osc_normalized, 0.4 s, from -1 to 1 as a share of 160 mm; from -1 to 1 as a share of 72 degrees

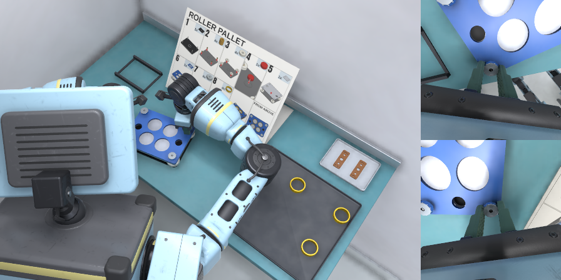R 563 -170 50, 0 0 -100, 100 -4 0, 24. L 500 20 52, 0 0 -100, -85 -53 0, 24. Base. Camera -142 -366 1231, 49 9 -87, 14 -99 -2

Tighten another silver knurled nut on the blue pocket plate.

[-0.007, 0.002, -0.001, 0.000, 0.002, -0.649, 1.00, 0.002, 0.001, -0.001, 0.006, -0.002, -0.605, 1.00, 0.000, 0.000, 0.000]
